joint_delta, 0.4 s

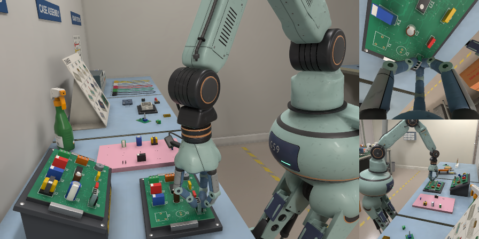R joints -25 37 106 -5 33 -146, 413 200 48, -5 -2 -100, -100 8 5, 4, tips 0 -12 145, 7 6 144, -7 6 144. Torso joints 288. Base. Camera 587 687 400, -25 -92 -31, -96 27 -3

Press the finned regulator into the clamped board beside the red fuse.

R502515495496490502533t500532477i467479466m533479466 B500500500
